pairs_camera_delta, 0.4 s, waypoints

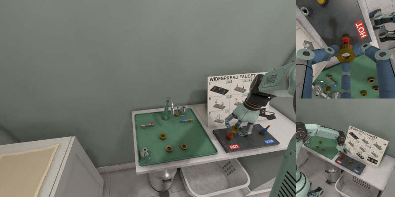R 430 148 605, 0 78 63, -76 41 -51, 26, tips 0 -21 144, 19 11 145, -18 11 145. Base. Camera 604, 0 -78 -63

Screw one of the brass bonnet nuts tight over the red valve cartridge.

position x=+0 y=+16 z=+13 grip=+8 thumb thumb_x=+0 thumb_y=+37 thumb_z=-27 index index_x=-43 index_y=-27 index_z=-45 middle middle_x=+44 middle_y=-26 middle_z=-47 | base forward=+0 left=+0 turn_left=+0.0
